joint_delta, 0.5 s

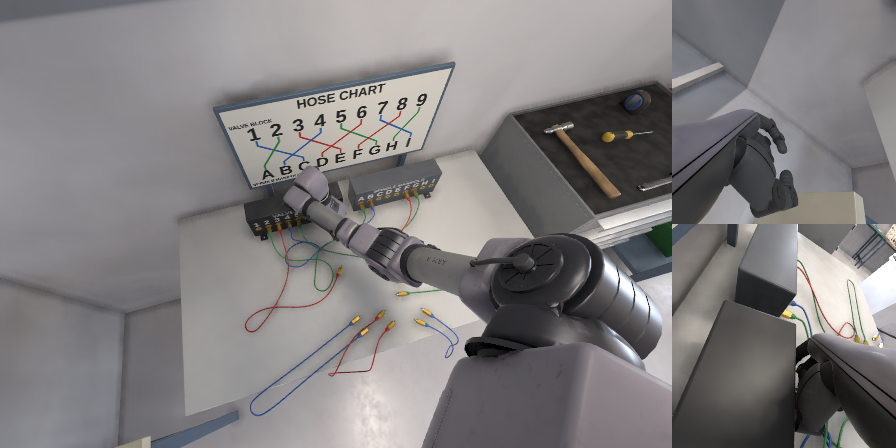R joints 25 14 54 3 -97 149, 462 -443 43, 27 13 -95, -88 -37 -30, 0, tips 7 39 107, 22 55 110, 5 45 63, -12 43 56, -28 40 51. L joints -25 15 140 0 -50 0, 403 312 295, 48 16 -86, -87 21 -44, 12, tips 16 -28 108, 23 -66 109, 5 -43 74, -11 -40 66, -27 -38 59. Torso joints 601. Base. Head -58 62. Camera 192 -54 895, 24 -40 -88, -85 -52 0

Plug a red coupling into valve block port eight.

R474492535498495507500t512516491i498479485m500500500r500500500l500500500 L498505500499502505499t500500500i501500500m500500500r500500500l500500500 B500500500 E500500
